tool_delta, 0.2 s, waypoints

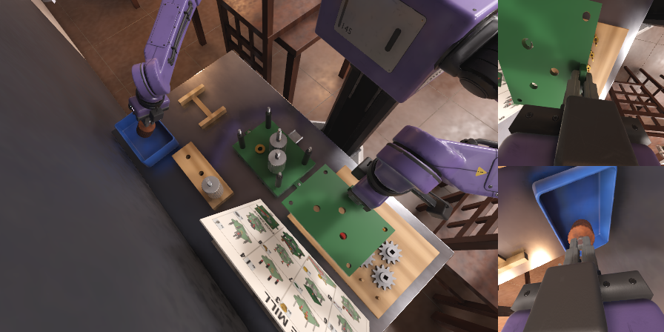R -355 628 394, -47 88 2, -70 -36 -62, 9. L 206 523 122, 0 100 0, 77 0 64, 10. Base. Camera 736, -6 93 35, 100 6 0

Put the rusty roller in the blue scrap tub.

R540504529501503500492 L500499497500501501490 B500500501
